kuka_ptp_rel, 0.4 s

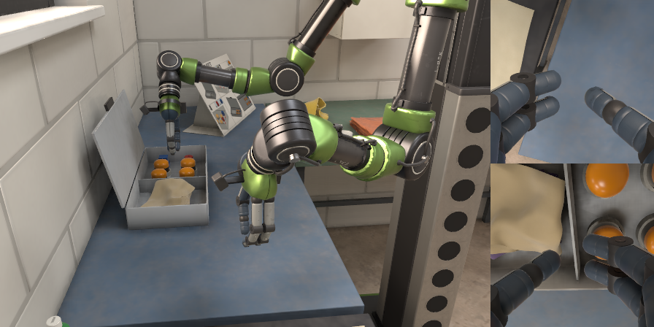R joints 1 26 76 46 -100 98, 625 -138 144, 0 9 -100, 1 -100 -9, 18, tips 0 -18 145, 12 17 146, -12 17 146. L joints 34 2 114 48 -114 91, 444 366 169, 14 0 -99, 29 -96 4, 19, tips 0 19 145, 12 -17 146, -12 -17 146. Torso joints 702. Base. Camera 498 1004 594, -7 -91 -41, -100 8 -1

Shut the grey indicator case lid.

R: PTP_REL {A1 -0.07, A2 0.20, A3 0.53, A4 0.08, A5 -0.47, A6 0.60}
R: GRIP(18.0)
L: PTP_REL {A1 -0.01, A2 0.34, A3 0.48, A4 0.27, A5 -0.55, A6 0.69}
SET_torso({t1 36.9})
